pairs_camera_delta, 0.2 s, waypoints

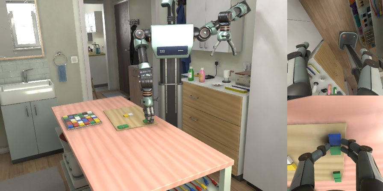R 28 144 1499, 4 96 27, 38 23 -90, 25, tips 0 -21 145, 12 21 146, -12 21 146. L 532 -278 1611, 4 96 26, -100 3 5, 126, tips 0 75 145, 12 -74 147, -12 -74 147. Base. Camera 564, -4 -96 -26

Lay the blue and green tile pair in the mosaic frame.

R: position x=-15 y=-13 z=+2 rotation rx=+0.2 ry=+2.7 rz=+0.8 grip=-15 thumb thumb_x=+0 thumb_y=+7 thumb_z=-2 index index_x=+0 index_y=-6 index_z=-2 middle middle_x=+0 middle_y=-6 middle_z=-2 | L: position x=+0 y=+0 z=+0 rotation rx=+0.0 ry=+0.0 rz=-0.1 | base forward=+0 left=+0 turn_left=+0.0
